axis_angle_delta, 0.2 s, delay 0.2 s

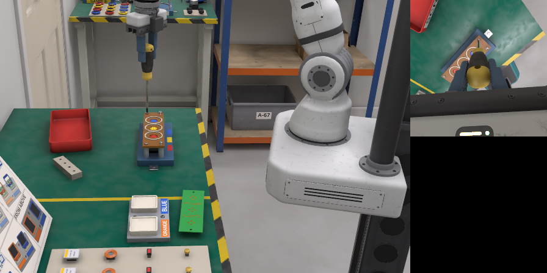R 533 -98 230, 1 0 -100, -44 -90 0, 31. Base. Camera 135 1241 691, 15 -88 -45, -98 -19 4

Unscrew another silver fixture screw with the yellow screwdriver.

position: 0.1 0.1 0.5; rotation: 0.01 0.00 -1.00 41.7; gripper: 0.0
base: 0.0 0.0 0.0
